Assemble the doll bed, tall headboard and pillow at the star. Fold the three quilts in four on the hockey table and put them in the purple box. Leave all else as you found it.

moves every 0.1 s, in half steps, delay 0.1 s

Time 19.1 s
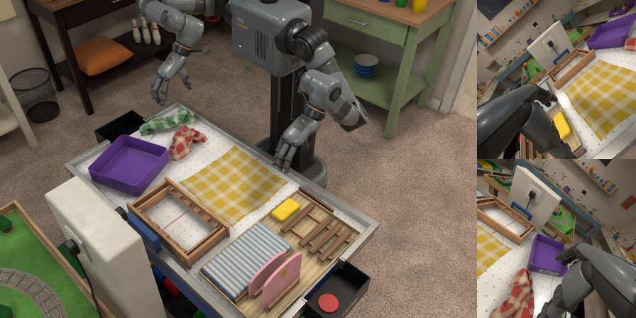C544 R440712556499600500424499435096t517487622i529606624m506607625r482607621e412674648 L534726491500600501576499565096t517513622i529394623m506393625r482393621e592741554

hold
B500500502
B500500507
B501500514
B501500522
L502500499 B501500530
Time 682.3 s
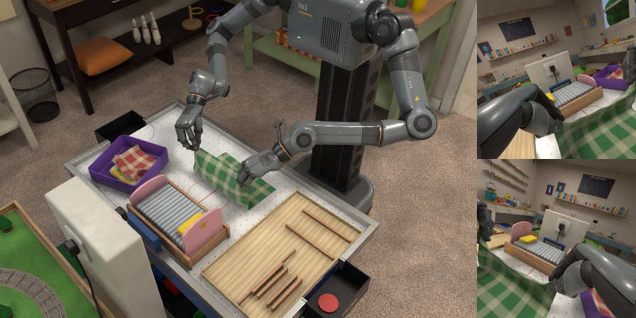C544 R458738518511589456441471425000t516539624i524549625m506550624r487547621e478705647 L497738478456589511575530559000t514459624i524448625m506448625r487452621e626709501

R521518514496506509500 L514520506491498505500
R524522515497506511500 L517522507489498506500
R524520515497506511500e543530514 L518520509489498506500
R524520515495508512500e546530514 L516520510489498506500
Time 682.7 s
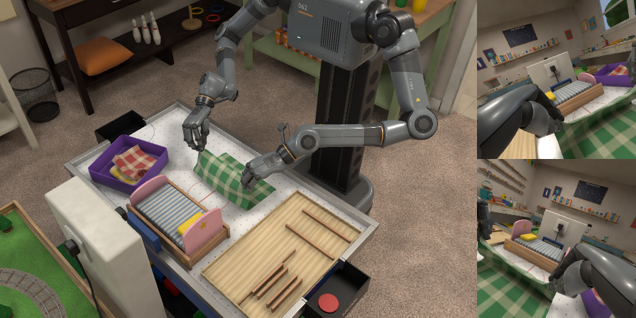C544 R462742521502588453440464429000t516539624i524549625m506550624r487547621e488713651 L501743479453588504573537558000t514459624i524448625m506448625r487452621e630714509

R522520516495508512500e552530513 L514522510488498504500
R522522516497506511500e556530512 L517522511488498504500
R522520516497506511500e557528511 L517520511489500506500
R522522516497506511500 L518522513491500505500
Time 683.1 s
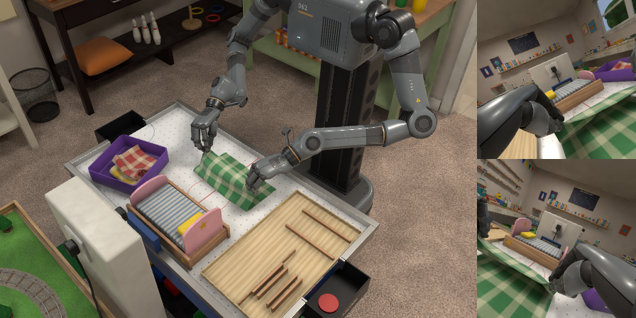C544 R467747524492587451440457433000t516539624i524549625m506550624r487547621e500720654 L504747481450587496571543555000t514459624i524448625m506448625r487452621e633719517

R520522517497506511500 L516522514490498503500
R519522515497506508500 L516522514490496503500
R519522515497506508500 L516522514490496503500
R520522517497504508500 L517524516493496504500
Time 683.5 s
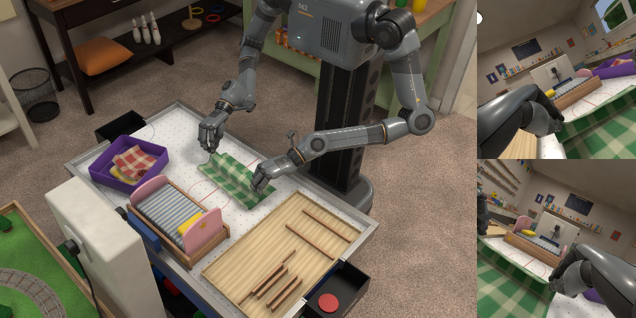C544 R470751527485585449440451436000t516539624i524549625m506550624r487547621e509723655 L507751483448585490569548553000t514459624i524448625m506448625r487452621e635722525

R520522517497504508500 L517524516493496504500
R519520515497504508500 L519522515492496502500
R517522516499504507500 L518522518492496502500
R514518513499504507500e544504502 L516518514495496503500
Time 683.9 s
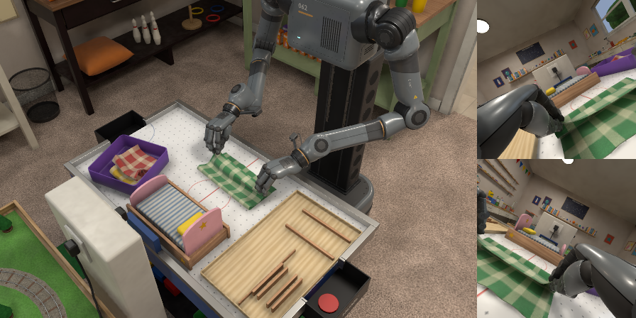C544 R474755531478583448441447439000t516539624i524549625m506550624r487547621e522726656 L511756487447583483567553552000t514459624i524448625m506448625r487452621e636726538

R512514510498504505500e538502500 L514516513495496503500
R509512509499502503500e531502499 L509512509
R505508506499500503500e522500500 L505510506497498499500
R504504503 L504504503
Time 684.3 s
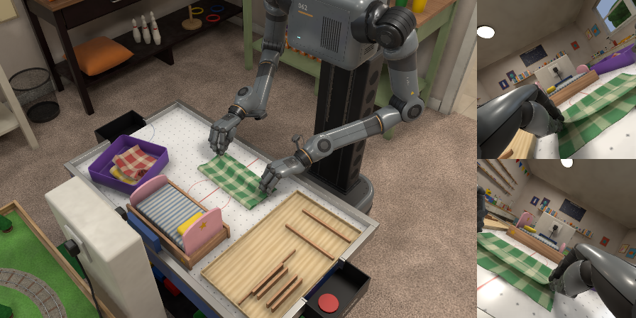C544 R477758533474582448442444441000t516539624i524549625m506550624r487547621e530726657 L514759490446582479565556552000t514459624i524448625m506448625r487452621e635728549

hold
hold
hold
R502500504 L501498502
R503500505 L505498504
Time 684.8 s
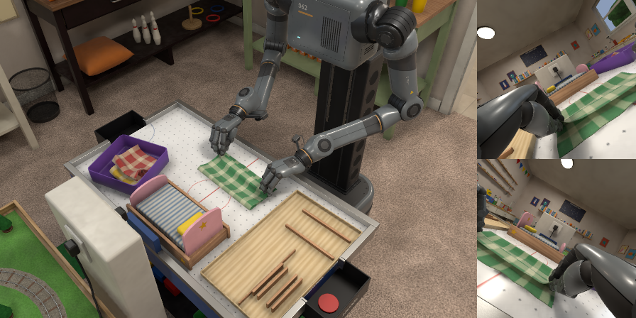C544 R477759533473581448443443441000t516539624i524549625m506550624r487547621e532726657 L514760490447582478565556552000t514459624i524448625m506448625r487452621e635728551

R506500508500502500500 L508498507501500502500
R510498511 L509498509
R509498509 L509498509
R505500506 L507500505
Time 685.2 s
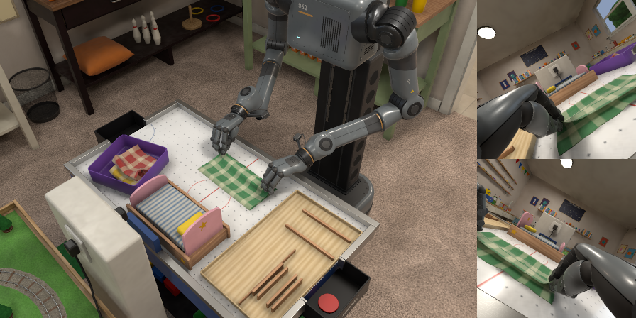C544 R479759535473581448442443441000t516539624i524549625m506550624r487547621e534726658 L515759491446581479564556552000t514459624i524448625m506448625r487452621e636727552

R504500503 L504500503
hold
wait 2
Rt504524490i499487494m500496497r500502500 Lt505478491i499515494m500506497r500499500
Rt502509495i500501500m500504499r499510501 Lt504492496i500503498m500498499r499493500
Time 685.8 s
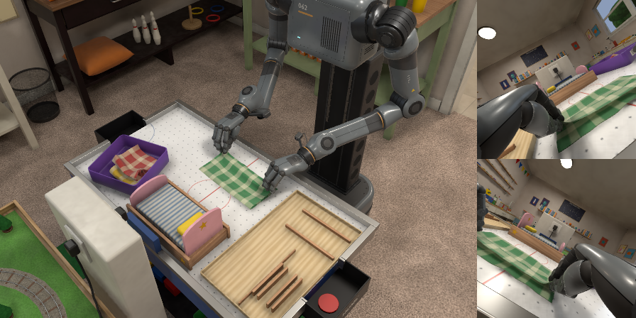C544 R480759536473581448442443441000t516539624i524549625m506550624r487547621e535726658 L516759492446581479564556552000t514459624i524448625m506448625r487452621e637727553

Rt501493499i501512501m500511500r499514500 Lt503508499i501490499m500489499r499483500
Rt501488500i501514500m500515501r499516500 Lt503514500i501485500m500486500r499486500
Rt502486500i502517499m500515501r499510499 Lt503516500i501485499m500487500r499492499
Rt501491500i501510499m500508500r499507500 Lt501510501i501491500m500493501r499494500
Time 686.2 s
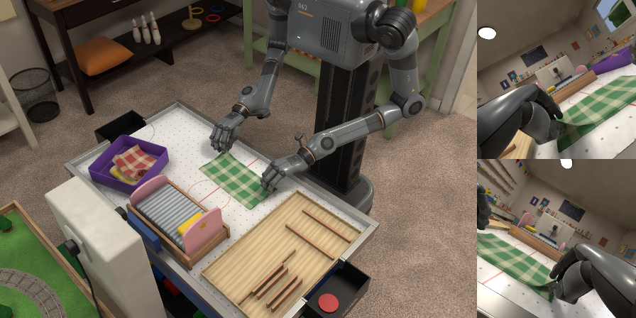C544 R480759536473581449442443441013t516532624i525560625m506562624r486562621e535726658 L516759492446581478564556552014t517468623i525438625m506437624r486438621e637727553

Rt500497500m500503500 Li500497500m500498500
Rr500502500
Lt500499500i500501500
Ri500500501
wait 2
R505498504 L503498505
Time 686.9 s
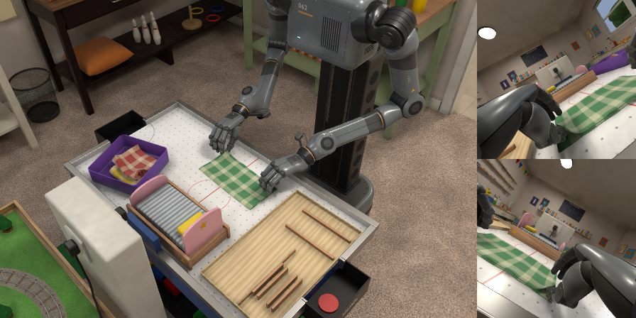C544 R480759536473581448442443441025t517526624i525568625m506567625r486567621e535726658 L516759492446581478564556552024t517474624i525433625m506433624r486433621e637727553

R508496507501498497500 L507496510500502500500
R513492511 L514494513
R515488515500496500500 L517494516500504500500
R515482515502490499500 L518486513504510498500
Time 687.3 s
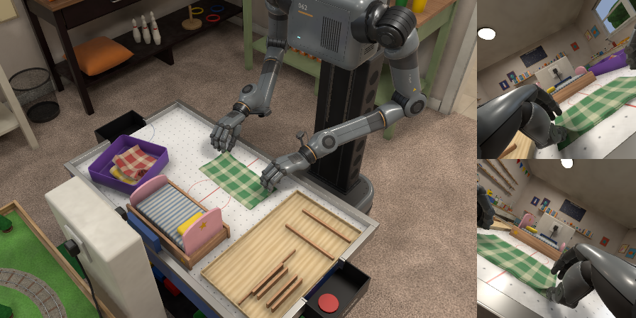C544 R481758537474582449442444441025t517526624i525567625m506567625r486567621e535725660 L518759494446581479565556551024t517474624i525433625m506433624r486433621e639726554

R513478511507482496500 L518482509508516498500
R509474509509478495500 L515476503512518496500
R505472506511476494500 L513474500512520494500
R503472505510476493500 L514470497512522494500
